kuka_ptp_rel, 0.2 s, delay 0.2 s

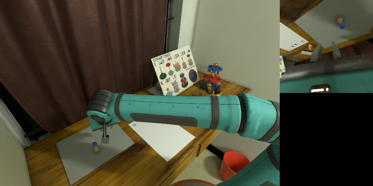R joints -21 -18 115 -23 67 56, 533 98 125, 39 -23 -89, 49 87 -1, 32. Camera 119 359 617, 52 -64 -56, -79 -61 -4

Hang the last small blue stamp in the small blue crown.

PTP_REL {A1 -0.69, A2 0.69, A3 0.50, A4 -0.46, A5 -1.08, A6 0.86}
